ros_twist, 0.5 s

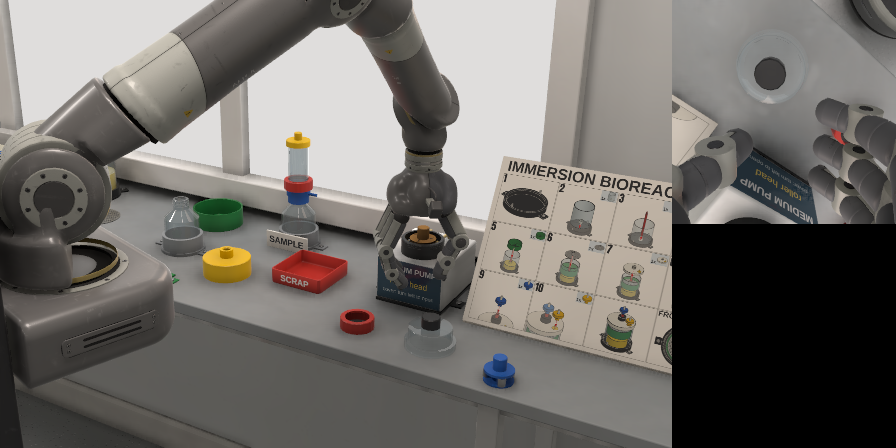R 667 1 123, 0 0 -100, -80 60 0, 47, tips 0 -37 176, 30 32 178, 0 34 178, -30 32 178. Camera -327 -911 725, 62 70 -36, 75 -66 1

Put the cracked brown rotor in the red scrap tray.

twist: {linear: {x: 0.124, y: 0.136, z: 0.083}, angular: {x: 0.00, y: 0.00, z: -0.06}}
gripper: {position: 0.039}
thumb: {thumb_x: 0.000, thumb_y: 0.011, thumb_z: -0.003}
index: {index_x: 0.000, index_y: -0.008, index_z: -0.002}
middle: {middle_x: 0.000, middle_y: -0.007, middle_z: -0.001}
ring: {ring_x: 0.000, ring_y: -0.009, ring_z: -0.002}
